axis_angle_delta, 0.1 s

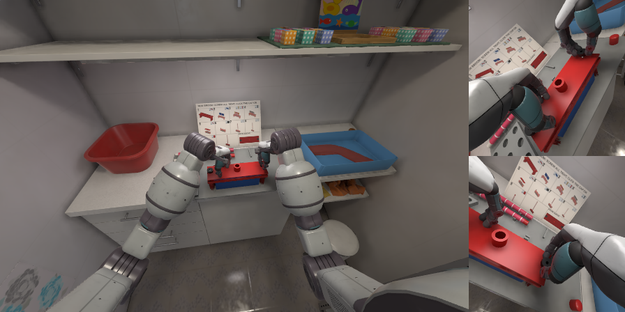R 645 -231 999, -1 0 -100, 100 -1 -1, 20, tips 21 37 153, 30 79 154, 6 76 154. L 641 -28 991, 0 0 -100, -86 50 0, 45, tips 21 -25 153, 30 -90 154, 6 -90 154. Base. Head -8 42. Camera 113 -11 1552, 74 -10 -67, -14 -99 0

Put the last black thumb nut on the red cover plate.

right position: 0.1 0.0 -0.5; rotation: 0.05 0.99 0.11 0.1; gripper: 0.4; thumb: 0.2 1.1 -0.2; index: 0.0 -0.8 -0.3; middle: 0.0 -0.4 -0.2
left position: 0.0 0.1 -1.4; rotation: 0.86 0.50 -0.10 0.7; gripper: 4.3; thumb: 0.0 -0.1 0.0; index: 0.0 0.1 0.0; middle: 0.0 0.0 0.0
base: 0.0 0.0 0.0
